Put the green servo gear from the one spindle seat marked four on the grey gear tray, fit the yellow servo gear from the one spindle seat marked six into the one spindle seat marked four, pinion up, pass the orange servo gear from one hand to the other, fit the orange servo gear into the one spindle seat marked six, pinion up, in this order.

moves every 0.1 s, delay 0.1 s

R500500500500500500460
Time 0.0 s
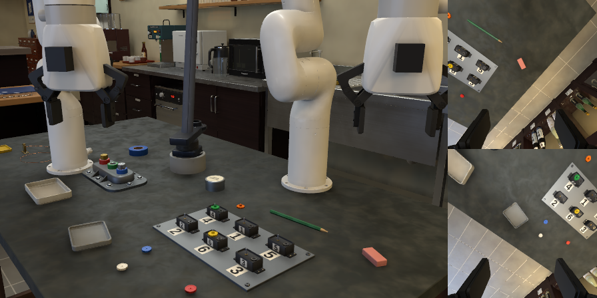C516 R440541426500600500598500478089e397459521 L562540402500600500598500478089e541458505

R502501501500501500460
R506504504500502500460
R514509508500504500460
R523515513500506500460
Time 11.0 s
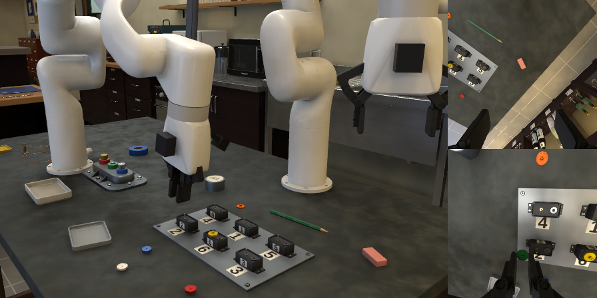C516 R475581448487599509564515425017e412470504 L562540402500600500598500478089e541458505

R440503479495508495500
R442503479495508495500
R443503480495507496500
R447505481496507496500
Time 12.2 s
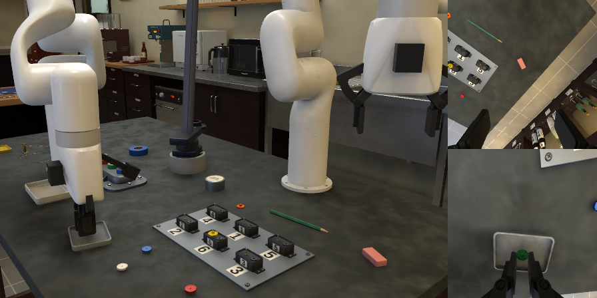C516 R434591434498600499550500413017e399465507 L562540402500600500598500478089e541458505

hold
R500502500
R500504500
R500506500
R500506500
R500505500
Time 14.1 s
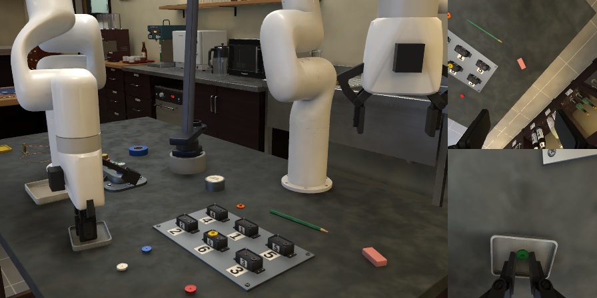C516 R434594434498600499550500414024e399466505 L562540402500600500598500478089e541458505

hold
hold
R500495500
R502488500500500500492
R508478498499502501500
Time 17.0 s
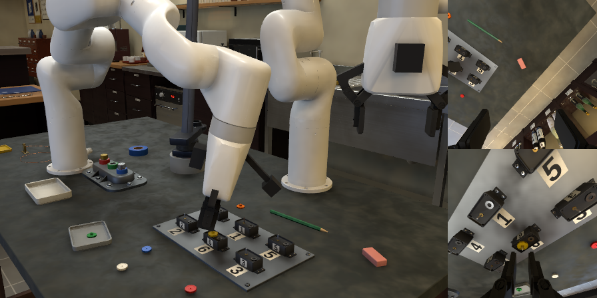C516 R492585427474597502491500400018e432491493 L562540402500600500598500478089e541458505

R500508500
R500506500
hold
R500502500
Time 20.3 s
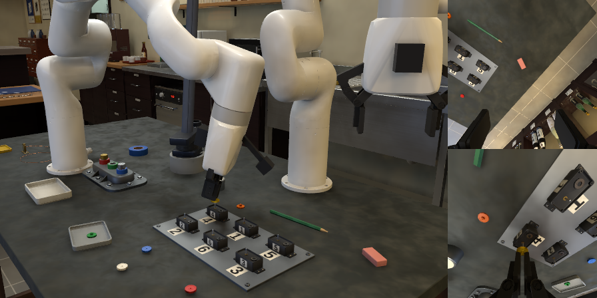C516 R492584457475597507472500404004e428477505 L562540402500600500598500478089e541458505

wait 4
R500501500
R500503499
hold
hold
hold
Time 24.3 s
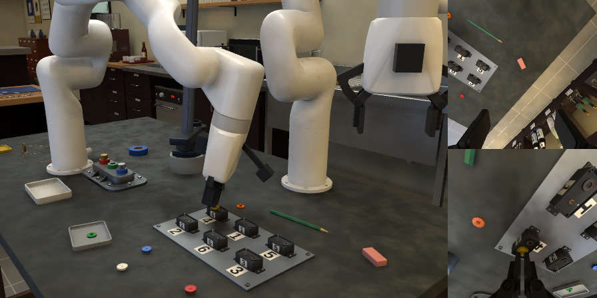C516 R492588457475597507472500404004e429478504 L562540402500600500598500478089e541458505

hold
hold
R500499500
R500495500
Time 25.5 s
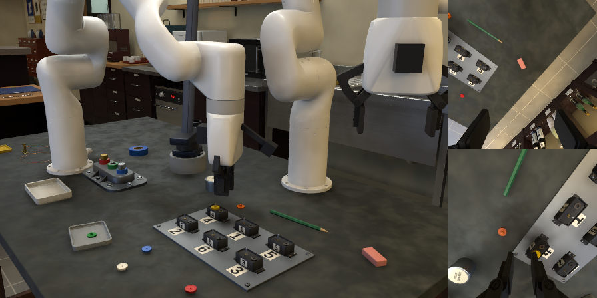C516 R500583462501600500471500404026e422471510 L562540402500600500598500478089e541458505

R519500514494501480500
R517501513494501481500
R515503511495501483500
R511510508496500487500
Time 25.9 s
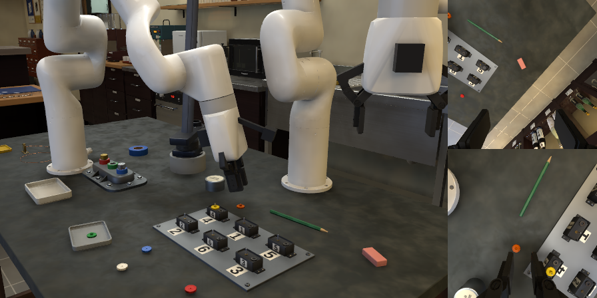C516 R507583467526596491470500405026e418467513 L562540402500600500598500478089e541458505

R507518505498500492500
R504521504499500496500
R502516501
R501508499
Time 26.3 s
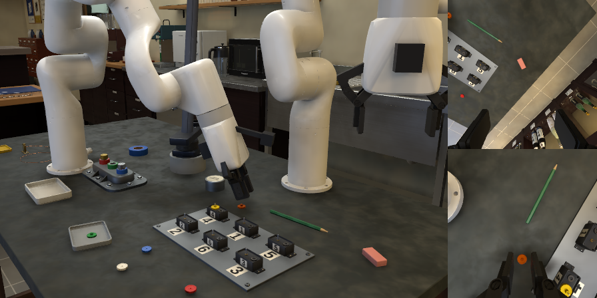C516 R510589469535593489470500405026e420469511 L562540402500600500598500478089e541458505

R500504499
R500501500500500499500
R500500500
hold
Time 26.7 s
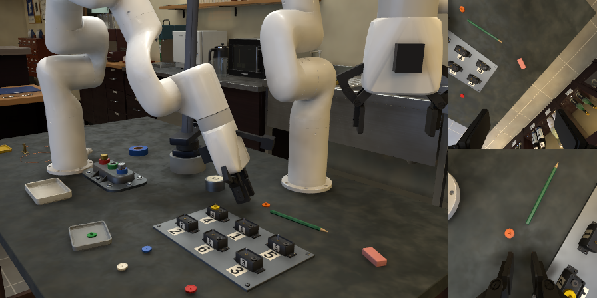C516 R510590469536593489469500405026e421470510 L562540402500600500598500478089e541458505

hold
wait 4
R504499501
R509498501
R520497503
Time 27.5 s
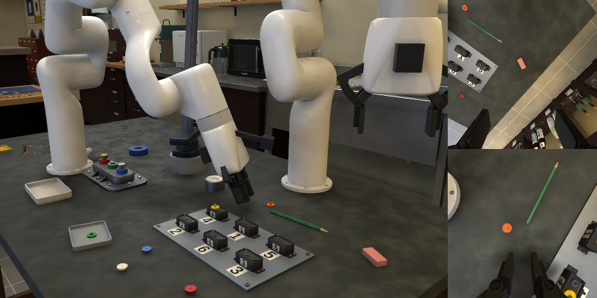C516 R510590469536593489469500405026e421470510 L562540402500600500598500478089e541458505

R527498503
R533499505
R532501504
R524502502e517509504
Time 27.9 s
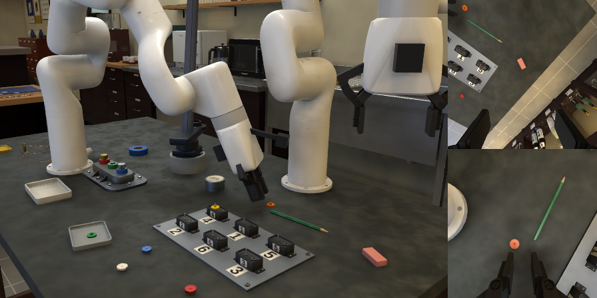C516 R520589470536593489470500405026e426473510 L562540402500600500598500478089e541458505

R516503502
R508502502
hold
hold
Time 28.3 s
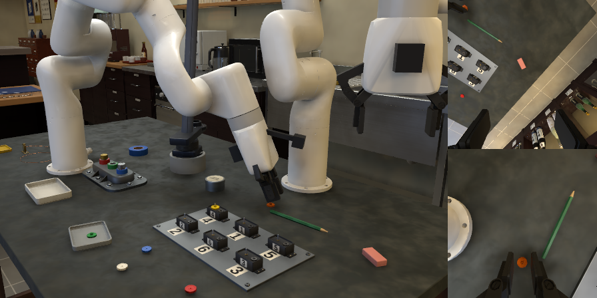C516 R527590471536593489469500405026e431476511 L562540402500600500598500478089e541458505

hold
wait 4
R500503500500500500487
R500506500
R500508500
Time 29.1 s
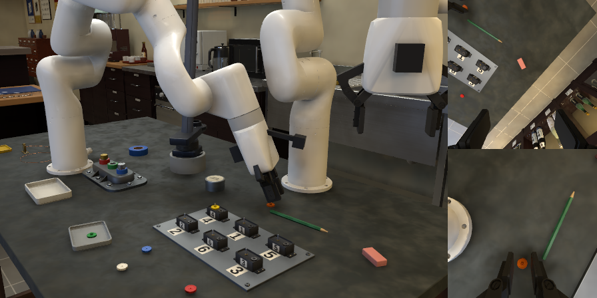C516 R527591471536593489469500405026e431476511 L562540402500600500598500478089e541458505

R501506500
R501503500
hold
hold
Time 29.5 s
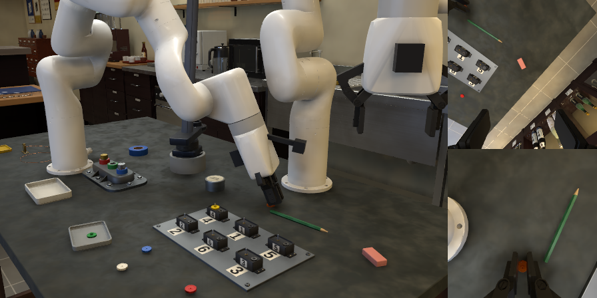C516 R527593471536593489469500405013e432477511 L562540402500600500598500478089e541458505

hold
hold
hold
R500500500500500500487
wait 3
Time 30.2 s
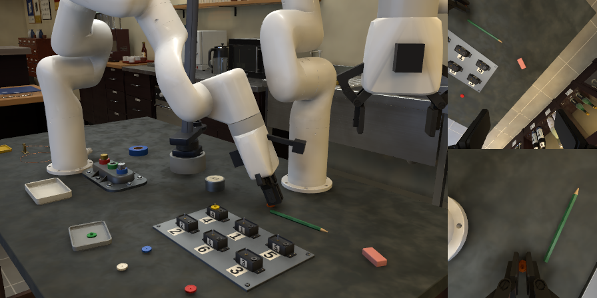C516 R527593471536593489469500405007e432477511 L562540402500600500598500478089e541458505

hold
hold
hold
hold
R500495500
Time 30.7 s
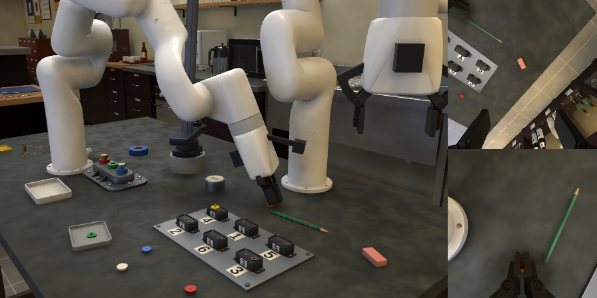C516 R527593471536593489469500405005e432477511 L562540402500600500598500478089e541458505

R499488499 L499500500500500500460
R497476495501501499500 L495502500499501500460
R491470489504503498500 L489504501498503501460
R480472476508506495500 L478507502497505502500
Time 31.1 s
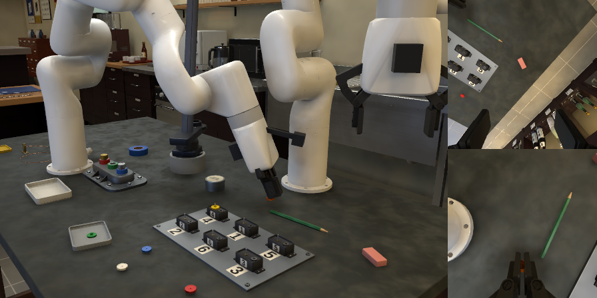C516 R526588470536592489469501405005e430475511 L561540402500600499597500478087e541458505

R470480465512508492500 L468510502495507503460
R463490456514510490500 L456515502493511504460
R462494453515510489500 L449518503492513505460
R462497453516510489500 L444520504492514506500
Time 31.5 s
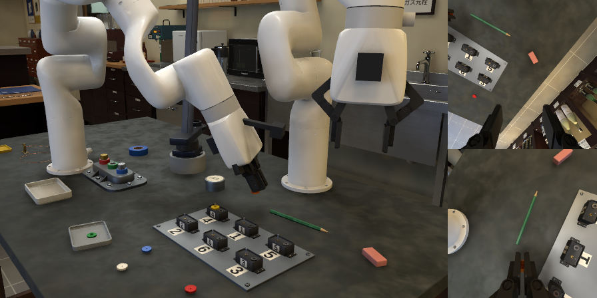C516 R515580457545589497459517410005e417471505 L548544403495600493594502467054e539458510

R460498451516511489500 L442520504491514506500
R462497452516511489500 L443519503491513506500
R461498452516510489500 L441520504491514506500
R461498451516510489500 L442520504491514507500
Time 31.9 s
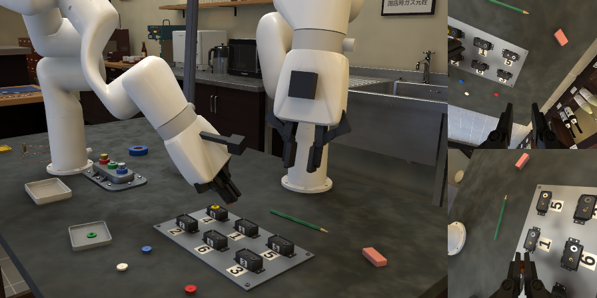C516 R501579439557582506451540422005e403474493 L526552405486598484587504450028e538459515

R460497451516511489500 L441520504491514507500
R461497452516511489500 L442520503490513507500
R460498452515511489500 L442520504490514506500
R461498452515511489500 L442520504491514506500
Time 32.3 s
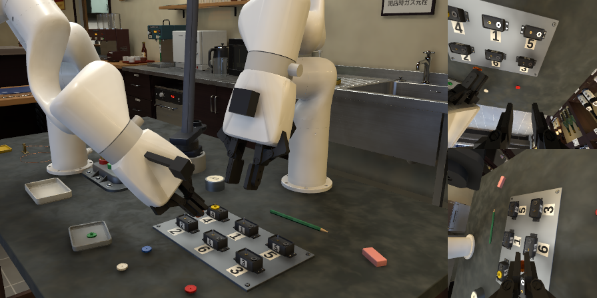C516 R486578421570571513449561440005e390481485 L504559406474594476576504435028e540458513

R462497453515510489500 L442519504491514506500
R466497458513509490500 L447519503492512506500
R470498464511508492500 L453520502493510505500
R479499474508506494500 L464521498495507503500
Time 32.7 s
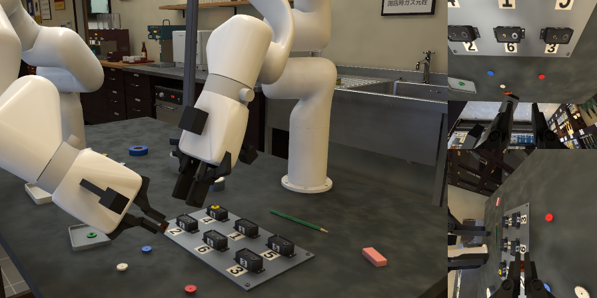C516 R471577404580558515452577459005e380490478 L483567408463589472563502422028e542457502

R487499484505504496500 L474521496496504502500
R495499493 L484519494
R498499497 L490514495
L496507496
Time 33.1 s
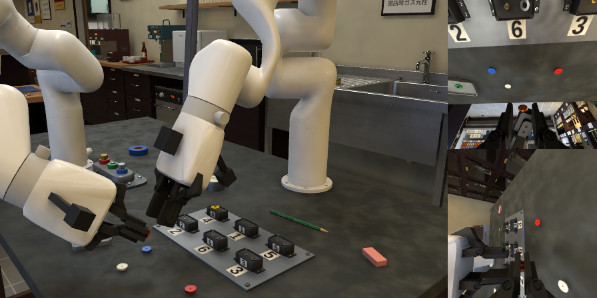C516 R467576399584553514453582466005e377495476 L474574407460587471559500419028e543459487

hold
L499500499
hold
R500500500
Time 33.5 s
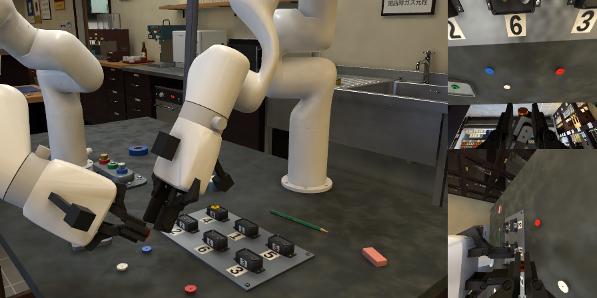C516 R467577399583553514453582466005e377495476 L473575406460587470559500419028e543460483

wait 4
L500502499
L499505498
L498507498
L496507497
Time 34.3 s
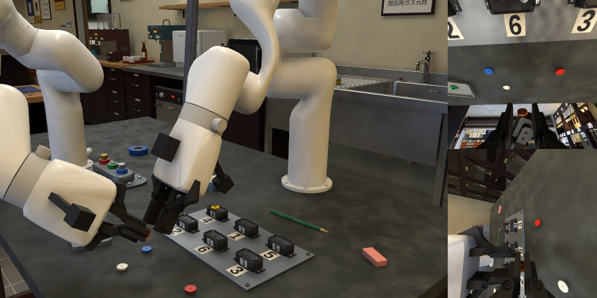C516 R467577399583553514453582466005e377495476 L473576406460587470559500419028e543461482

L497507498
L497506498
hold
hold
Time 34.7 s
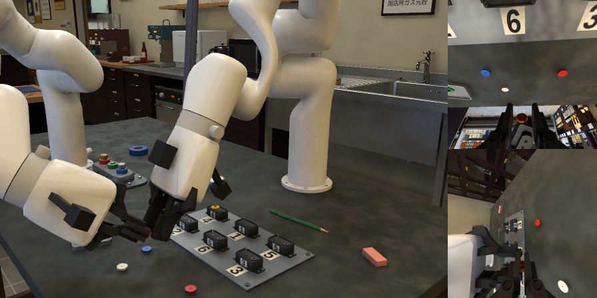C516 R467577399583553514453582466005e377495476 L472579405460587470559500419028e542462478

hold
L500500499500500500487
hold
L500500500
hold
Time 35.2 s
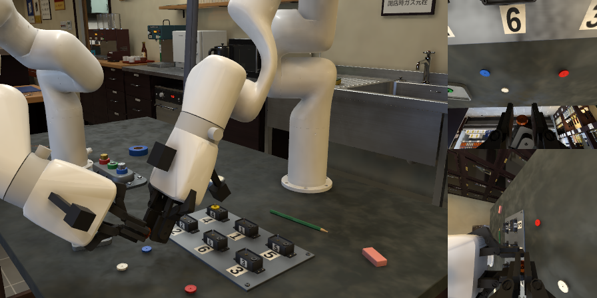C516 R467577399583553514453582466005e377495476 L472579405460587470559500420025e542462478

hold
hold
L500500500500500500497
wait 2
R500500500501500500510
R500500500501500500507
hold
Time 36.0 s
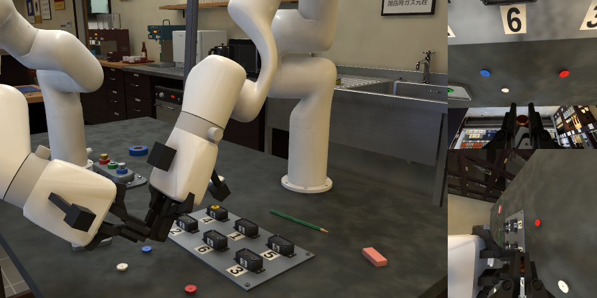C516 R467577399583553514454582467005e377495476 L472579405460587470559500419017e542462478

hold
hold
hold
hold
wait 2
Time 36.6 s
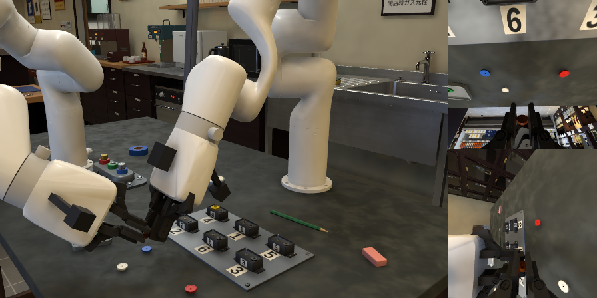C516 R467577399583553514454582467012e377495476 L472579405460587470559500419017e542462478

hold
R498499499
R496496497
R491493494499500500540
R486490491499500500540
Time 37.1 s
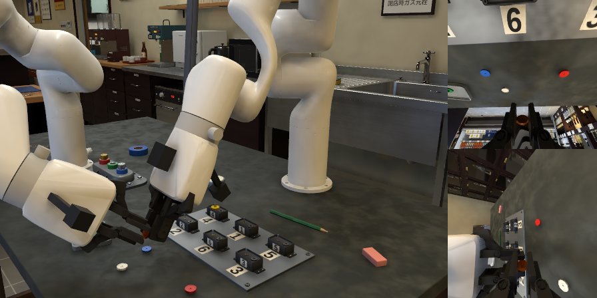C516 R466576399583553515454582467013e377495476 L472579405460587470559500419017e542462478

R479488492500500500540 L500501500501500499500
R471486494501500500540 L501502500502500498500
R462484494500500500540 L500503500503499496500
R454483494500500500540 L501504500505498493500
